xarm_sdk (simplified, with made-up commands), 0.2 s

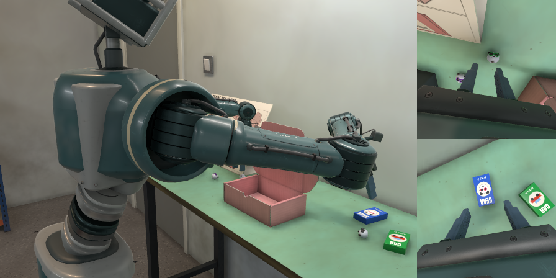R 633 -218 102, 40 -8 -91, -18 -98 1, 67. L 579 246 57, -10 5 -99, -6 -100 -4, 34. Base. Camera -277 -779 504, 56 79 -25, 82 -58 -1
right.set_servo_cartesian([633.5, -217.9, 101.8, 179.6, -24.3, -10.0])
right.set_gripper_position(517)
left.set_servo_cartesian([579.2, 246.5, 56.5, -177.4, 6.2, -3.4])
left.set_gripper_position(263)
base.move(0.0, 0.0, 0.0)

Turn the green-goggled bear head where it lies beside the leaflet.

right.set_servo_cartesian([633.6, -217.8, 101.7, 179.7, -24.3, -10.0])
left.set_servo_cartesian([594.9, 237.8, 56.1, -180.3, 8.0, 2.9])
base.move(0.1, 0.0, 0.0)
